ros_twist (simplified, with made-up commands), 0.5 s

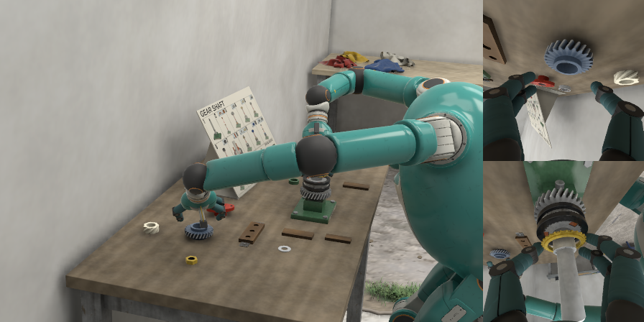R 384 2 133, -16 57 -81, -98 -16 8, 58, tips 0 -39 146, 12 40 146, -12 31 146. L 640 288 62, 23 -67 -71, 90 43 -11, 85, tips 0 52 146, 12 -50 147, -12 -51 147. Camera 60 1807 766, 28 -91 -32, -95 -30 3

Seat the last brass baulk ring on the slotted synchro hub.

right_twist: {linear: {x: 0.000, y: 0.000, z: -0.015}, angular: {x: 0.00, y: 0.02, z: 0.00}}
right_gripper: {position: 0.043}
right_thumb: {thumb_x: 0.000, thumb_y: 0.000, thumb_z: 0.000}
right_index: {index_x: 0.000, index_y: 0.000, index_z: 0.000}
right_middle: {middle_x: 0.000, middle_y: 0.000, middle_z: 0.000}
left_twist: {linear: {x: 0.000, y: 0.000, z: 0.000}, angular: {x: 0.00, y: 0.00, z: 0.00}}
left_gripper: {position: 0.086}
left_thumb: {thumb_x: 0.000, thumb_y: 0.000, thumb_z: 0.000}
left_index: {index_x: 0.000, index_y: 0.000, index_z: 0.000}
left_middle: {middle_x: 0.000, middle_y: 0.000, middle_z: 0.000}
